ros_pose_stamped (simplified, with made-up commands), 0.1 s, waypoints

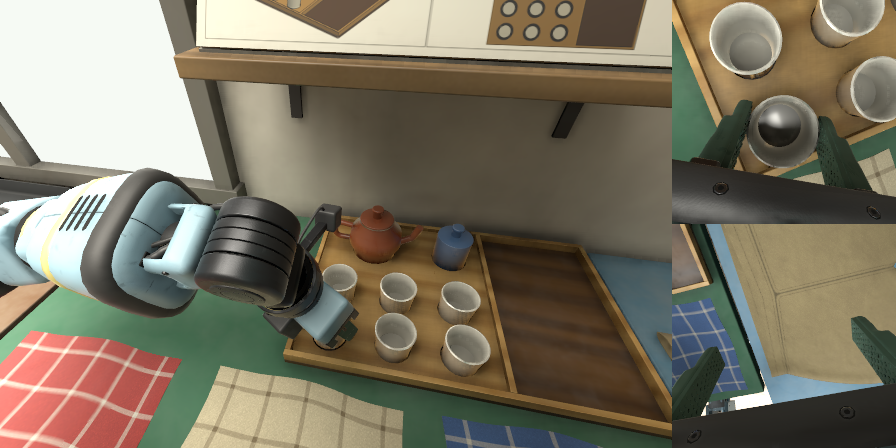R 383 -484 1026, 0 0 -100, 0 -100 0, 110. L 465 71 837, 36 -23 -90, -54 -84 0, 54. Base. Head 12 40. Camera 231 17 1204, 75 15 -64, 20 -98 0
right_pose: {position: {x: 0.3829, y: -0.4845, z: 1.0258}, orientation: {x: 1.000, y: 0.000, z: 0.001, w: 0.000}}
right_gripper: {position: 0.1100}
left_pose: {position: {x: 0.4646, y: 0.0709, z: 0.8371}, orientation: {x: 0.936, y: -0.276, z: 0.210, w: 0.063}}
left_gripper: {position: 0.0541}
base: {forward: 0.0000, left: 0.0000, turn_left: 0.000}
head: {pan: 0.201, tilt: 0.700}

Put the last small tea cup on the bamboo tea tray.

left_pose: {position: {x: 0.4643, y: 0.0714, z: 0.8327}, orientation: {x: 0.936, y: -0.276, z: 0.210, w: 0.063}}
left_gripper: {position: 0.0516}
base: {forward: -0.0005, left: 0.0000, turn_left: 0.000}
